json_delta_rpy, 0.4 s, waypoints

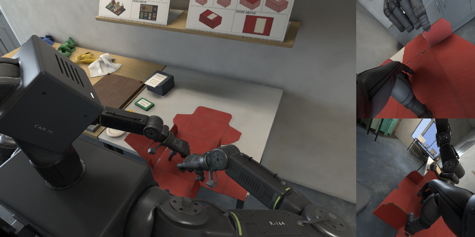R 362 -77 73, 1 13 -99, 1 99 13, 29, tips 13 11 91, 13 67 92, 5 37 63, -8 34 56, -18 33 50. L 449 2 10, 1 -2 -100, -28 96 -2, 63, tips 11 14 102, 13 -87 104, 5 -36 62, -8 -34 56, -18 -33 50. Base. Camera -62 -314 817, 62 38 -69, 46 -89 -8

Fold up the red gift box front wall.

{"right": {"position": {"x": -42.4, "y": 11.3, "z": 10.8}, "rotation": {"roll": 5.6, "pitch": -1.0, "yaw": -16.1}, "grip": 0.35, "thumb": {"thumb_x": -0.8, "thumb_y": 0.3, "thumb_z": 0.2}, "index": {"index_x": 0.0, "index_y": 0.1, "index_z": 0.0}, "middle": {"middle_x": 0.5, "middle_y": -0.4, "middle_z": 0.4}, "ring": {"ring_x": -0.1, "ring_y": 0.1, "ring_z": -0.6}, "little": {"little_x": -0.4, "little_y": 0.0, "little_z": 1.0}}, "left": {"position": {"x": -2.8, "y": 1.3, "z": -13.2}, "rotation": {"roll": 0.2, "pitch": 0.5, "yaw": 0.4}, "grip": 0.59, "thumb": {"thumb_x": 8.0, "thumb_y": -7.2, "thumb_z": 2.0}, "index": {"index_x": 1.4, "index_y": 11.4, "index_z": 2.7}, "middle": {"middle_x": -0.8, "middle_y": 0.0, "middle_z": 0.2}, "ring": {"ring_x": 0.0, "ring_y": -0.1, "ring_z": 0.2}, "little": {"little_x": 0.2, "little_y": 0.0, "little_z": 0.2}}, "base": {"forward": -0.6, "left": -0.8, "turn_left": 0.0}}
